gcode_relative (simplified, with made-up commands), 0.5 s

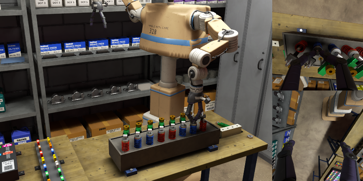R 312 -355 1334, 0 0 -100, 0 100 0, 126, tips 0 -74 146, 0 74 147. L 394 474 973, 0 0 -100, 98 -18 0, 8, tips 0 13 146, 0 -12 146. Base. Camera 1452 1135 1582, -66 -66 -35, -71 71 0

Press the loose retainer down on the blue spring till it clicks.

T1 G91 G1 X-0.9 Y-1.5 Z-0.2
T2 G91 G1 X-0.6 Y-1.4 Z-13.7 A0.0 B0.0 C0.0 S11.6
T2 M100 (thumb) 0.0 1.1 0.4
T2 M100 (index) 0.0 -2.5 1.6
